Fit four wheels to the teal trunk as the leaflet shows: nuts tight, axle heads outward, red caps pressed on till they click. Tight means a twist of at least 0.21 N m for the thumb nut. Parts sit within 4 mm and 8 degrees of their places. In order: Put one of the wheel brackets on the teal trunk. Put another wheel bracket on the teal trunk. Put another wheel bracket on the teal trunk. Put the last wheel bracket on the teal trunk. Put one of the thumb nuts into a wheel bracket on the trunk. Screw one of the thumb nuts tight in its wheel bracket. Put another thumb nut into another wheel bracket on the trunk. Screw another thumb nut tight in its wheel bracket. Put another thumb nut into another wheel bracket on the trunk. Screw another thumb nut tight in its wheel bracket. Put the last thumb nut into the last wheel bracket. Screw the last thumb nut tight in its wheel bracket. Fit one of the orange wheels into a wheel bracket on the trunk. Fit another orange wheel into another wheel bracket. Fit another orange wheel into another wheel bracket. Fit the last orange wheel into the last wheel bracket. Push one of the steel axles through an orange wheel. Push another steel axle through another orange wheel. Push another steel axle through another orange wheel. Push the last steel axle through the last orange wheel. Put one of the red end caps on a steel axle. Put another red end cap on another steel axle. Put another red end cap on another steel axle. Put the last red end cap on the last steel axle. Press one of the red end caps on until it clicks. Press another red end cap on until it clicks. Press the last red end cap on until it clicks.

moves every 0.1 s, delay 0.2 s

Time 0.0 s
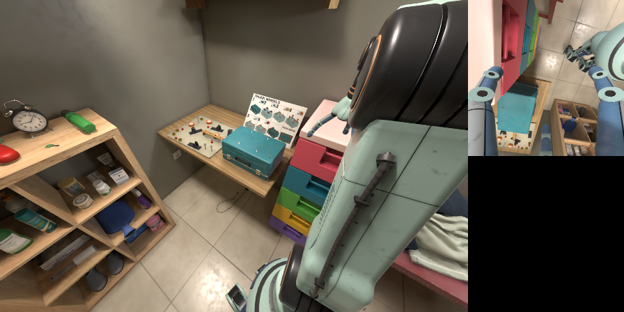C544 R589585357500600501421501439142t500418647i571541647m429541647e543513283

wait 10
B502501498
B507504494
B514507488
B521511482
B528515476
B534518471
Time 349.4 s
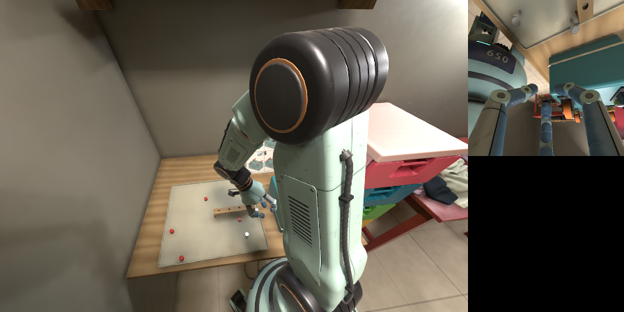C544 R531642320555582483565471570032t500476647i521512647m480512646e518519293

R471538489495506486500
R479534492496506489500
R491527494498504494500
R500518496499502498500
R502509497
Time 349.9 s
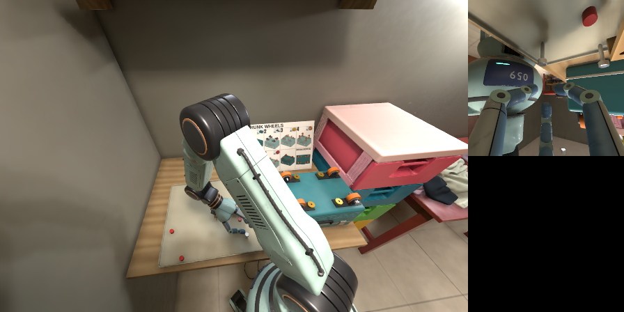C544 R511662312574560469562460568032t500476647i521512647m480512646e490545310

hold
hold
hold
hold
R502506499
R504512499
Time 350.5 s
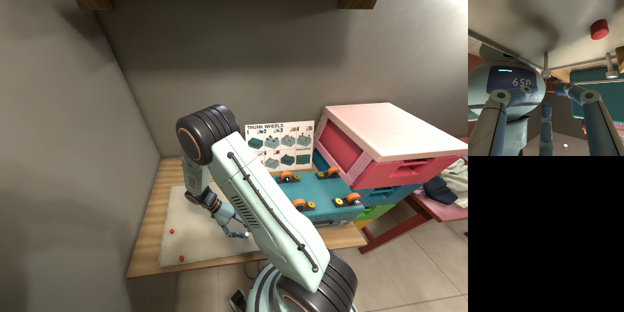C544 R511667311574558467562460567032t500476647i521512647m480512646e487549312

R504514498
R504512498
R504510498
R504509498
hold
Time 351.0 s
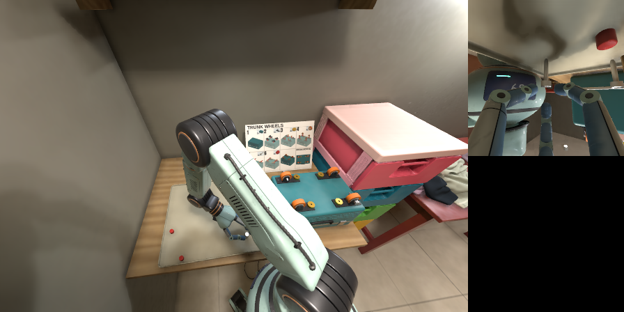C544 R513673310574558467562460567032t500476647i521512647m480512646e486553315

hold
R500500500
hold
Rt500506500i495497500m504498500
hold
Rm504498500
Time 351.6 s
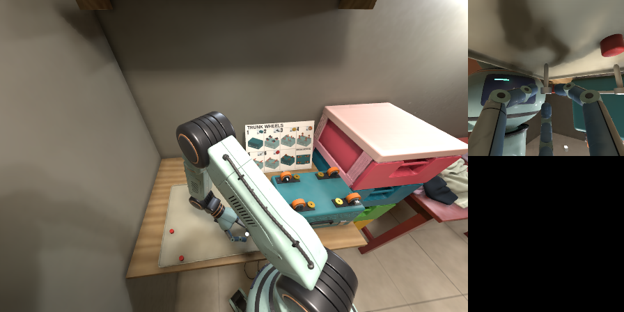C544 R514675310574558467562460567032t500476647i521512647m480512646e485555316

Rt500505500i495497500m504497500
Rm504497500
Rt500502499i498499499m500499500
Rt500504497i494496496m504498497
Rt500507496i490493494m507496496
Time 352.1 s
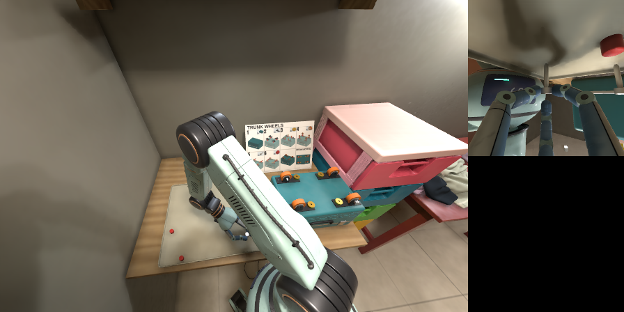C544 R514675310574558467562460567020t500482647i516509647m484509646e485555316

Rm507496496
Rt500508497
Ri494492496
hold
Rt500507497i495490496
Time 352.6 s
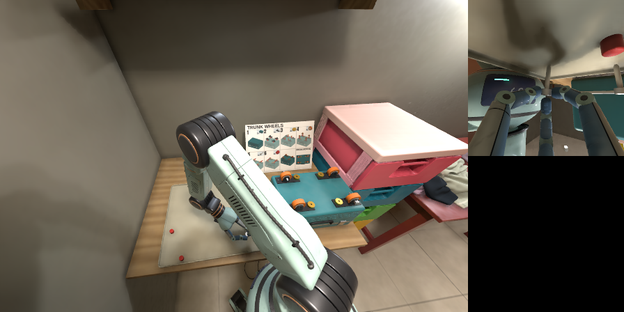C544 R514675310574558467562460567012t500484646i512510646m492505642e485555316

R500498500t500508496i493489495m502499499
R500490500t500510495i491488494m504498498
R501480501500500501500
R507471506498499502500i491488493
R514465512496498502500i491487493
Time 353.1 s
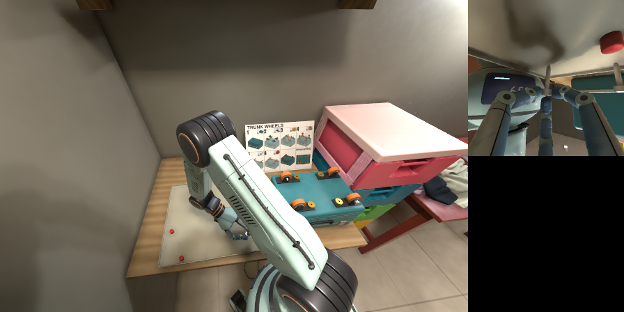C544 R514674310574558467562460567011t500484646i513510646m493504642e486553315

R520462519494497503500
R524460523493496504500
R526461526492495505500
R527463529491495506500
R528466531491494506500i492486493
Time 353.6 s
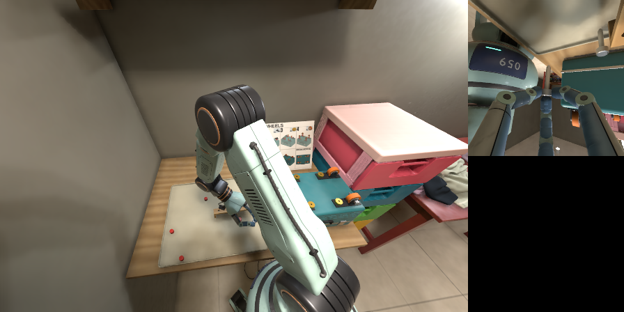C544 R522654318572561465561469573009t500484646i513510646m496503641e500537311

R528468532490493506500
R529469534489492507500
R530471535489492508500
R532473535488491508500
R532476534487490509500
